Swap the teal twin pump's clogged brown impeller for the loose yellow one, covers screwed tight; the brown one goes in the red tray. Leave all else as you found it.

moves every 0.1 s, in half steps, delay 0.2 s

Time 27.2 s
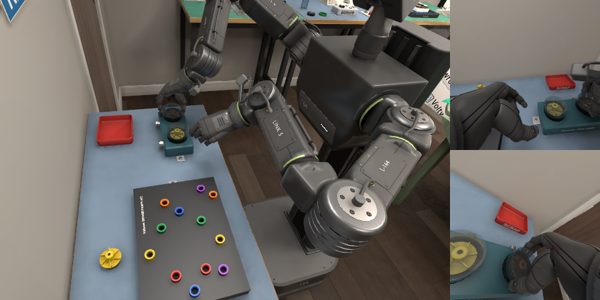C544 R478627420502600500400502509051t513508605i520571605m505571605r492534551l482533546e518545479 L502614381469582548584500554024t513486605i513436605m505463562r492466556l482467550e560583302

R501500506499350502500t500511499i500494500m500494500r500501498l500501498
R499500504499354502500t500509499m500494500
R500500503496358502500t500513499i499490500m500491500r500501499
R499500502494358501500t501524496i499484499m500485498
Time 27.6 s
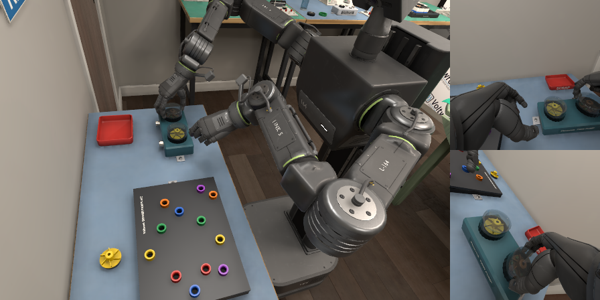C544 R478627420502600502426503433052t513508604i520573605m505573605r492534548l482534543e521562502 L502614381469582548584500554024t513486605i513436605m505463562r492466556l482467550e560583302

R499500502494354501500t502536490i498478497m500479495e467552471
R500500500496348499500t502537490i498478497m500479495r499501500
R502500501496344499500t501536490
R503500500495370496500t501535490l500501500
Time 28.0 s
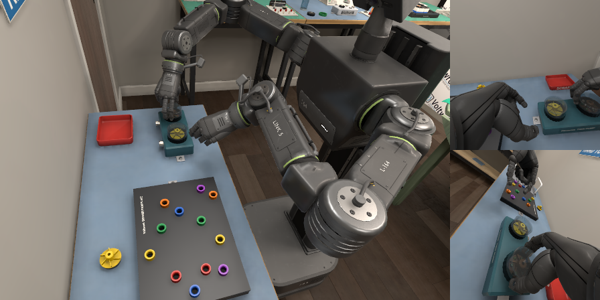C544 R478627420500600503491503400051t514510604i520573605m505573605r492535547l482534543e520570503 L502613381469582548584500554024t513486605i513436605m505463562r492466556l482467550e560583302

R503500500495414496500t501531492i499481498m500482497r500501499
Rt500525495i499485499m500485498
Rt500520497i499488499m500488498
Rt500516498i499490500m500490499
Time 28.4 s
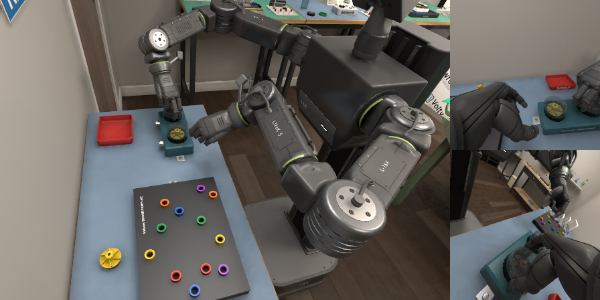C544 R478627420500600500552500415051t513509604i521572605m505573605r491536547l482535543e513575493 L502614381469582548584500554024t513486605i513436605m505463562r492466556l482467550e560583302

Rt501514499i499491500m500491499
hold
R502494501t501518498i499489499m500489498e501492498
R502486501
R502472501t502519497
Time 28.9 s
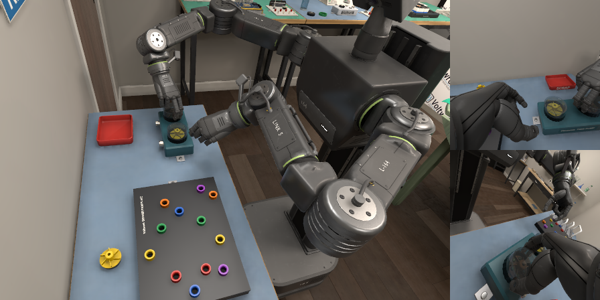C544 R478627420500600500556500417052t512508604i520572605m505573605r491537547l482535543e512576492 L502613381469582548584500554024t513486605i513436605m505463562r492466556l482467550e560583302

R502456501t502519498
R503448500
R503446500
R500458503496502502500 L497500510502498501500e489496512
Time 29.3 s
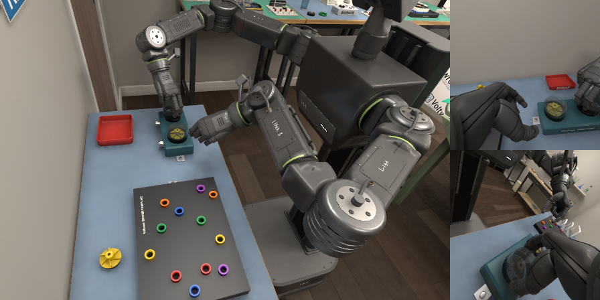C544 R478624420500600500556500417052t512507604i520571605m505572605r491537547l482535543e512574492 L502614381469582548584500554024t513486605i513436605m505463562r492466556l482467550e560583302

R494472511492506504500 L487504528502494501500e471486529
R486488522484512508500 L471510556503488502500e446464560
R476496532474516511500 L457516582503482502500e426444590
R470500540467520515500 L444518603505478504500e418428618
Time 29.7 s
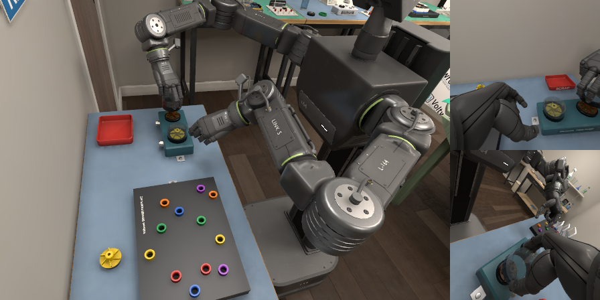C544 R477617420499600499555499417052t512507604i520571605m505572605r491537547l482535543e513572493 L502614383469582548584500555024t513486605i513436605m505463562r492466556l482467550e559582303

R468502543463522517500 L439520614505476504500e418434641
R467504545461524519500 L436520617504474505500e426456651
R465506544461526519500 L437522615505474506500e437478653
R465510544460526518500 L445522601505478506500e453496634
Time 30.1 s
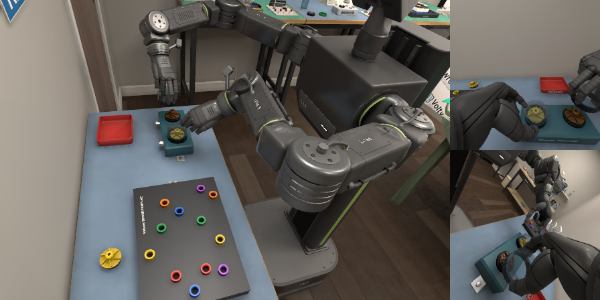C544 R473616425492598484548489413052t512507604i520571605m505572605r491537547l482535543e518575501 L493617397463581546578499563024t513486605i513436605m505463562r492466556l482467550e547573319

R465516544460526518500 L457522582505482504500e469502606
R468524543463524517500t502520498i498490500 L472518554503488502500
R468530541463524517500
R473532537468522516500 L496504512
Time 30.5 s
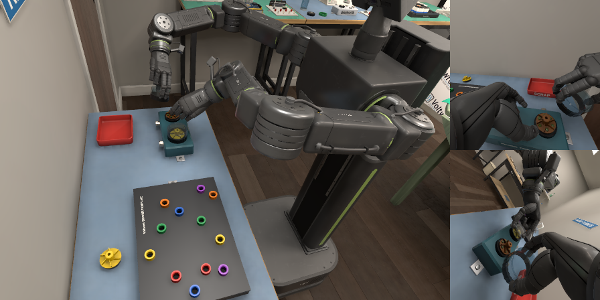C544 R467618432480591465537474411052t512507604i520571605m505572605r491537547l482535543e524581510 L484620413456579543569500572024t513486605i513436605m505463562r492466556l482467550e539571340

R477528531473518513500
R485520521483512510500
hold
R498504503495504504500
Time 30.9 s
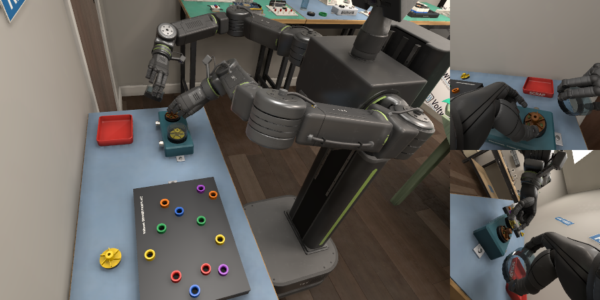C544 R461622437468582452529461413052t513507605i520571606m505571605r491537547l482535543e529586516 L482622417454578542567500574024t513486605i513436605m505463562r492466556l482467550e537571345

hold
hold
hold
hold
